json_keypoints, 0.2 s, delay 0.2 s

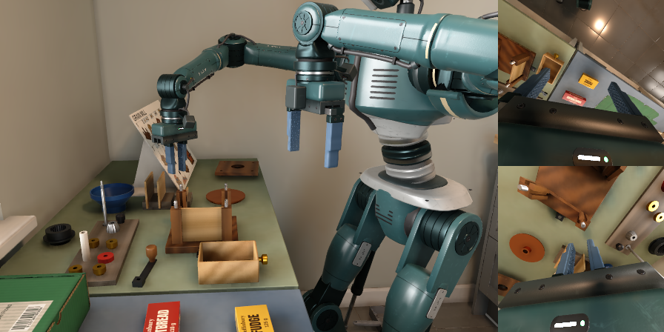R 523 -238 158, 0 1 -100, 91 42 1, 24. L 378 174 281, 0 0 -100, 0 100 0, 110. Base. Camera 735 728 444, -38 -88 -28, -92 40 0
{"right": {"points": [522.7, -238.9, 278.3, 503.3, -247.2, 158.2, 543.0, -228.9, 158.5]}, "left": {"points": [378.3, 174.5, 401.4, 378.5, 239.4, 281.4, 378.5, 109.4, 281.5]}, "base": [0.0, 0.0, 0.000]}

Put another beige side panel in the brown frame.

{"right": {"points": [536.8, -359.1, 265.1, 515.2, -354.8, 145.2, 558.2, -362.6, 145.1]}, "left": {"points": [378.2, 174.3, 401.3, 378.4, 239.3, 281.3, 378.4, 109.3, 281.3]}, "base": [-0.2, 0.1, 0.000]}
